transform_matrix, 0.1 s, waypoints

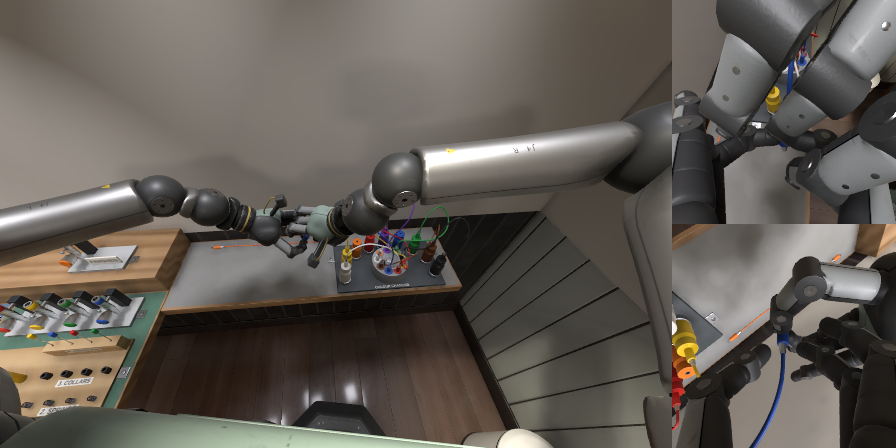R 504 103 1083, 42 51 -75, 5 81 58, 23, tips 0 -22 145, 23 41 147, 0 20 147, -23 41 147. L 507 116 1056, 21 -76 -61, -97 -23 -6, 4, tips 0 13 129, 23 -84 143, 0 -9 130, -23 -78 145. Base. Camera 135 8 1511, 69 6 -72, 8 -100 0
right matrix: -0.908 0.050 0.416 0.504 0.280 0.810 0.515 0.103 -0.311 0.584 -0.750 1.083; gripper: 0.023; thumb: 0.000 -0.022 0.145; index: 0.023 0.041 0.147; middle: 0.000 0.020 0.147; ring: -0.023 0.041 0.147
left matrix: 0.096 -0.972 0.212 0.507 -0.608 -0.226 -0.761 0.116 0.788 -0.056 -0.613 1.056; gripper: 0.004; thumb: 0.000 0.013 0.129; index: 0.023 -0.084 0.143; middle: 0.000 -0.009 0.130; ring: -0.023 -0.078 0.145
base: 0.000 0.000 0.000

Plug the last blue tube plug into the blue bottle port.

right matrix: -0.908 0.050 0.415 0.504 0.280 0.810 0.515 0.104 -0.311 0.584 -0.750 1.083; gripper: 0.024; middle: 0.000 0.020 0.146
left matrix: 0.096 -0.972 0.212 0.507 -0.616 -0.226 -0.755 0.116 0.782 -0.058 -0.621 1.056; gripper: 0.000; thumb: 0.000 -0.004 0.118; index: 0.023 -0.087 0.141; middle: 0.000 0.018 0.108
base: 0.000 0.001 0.000
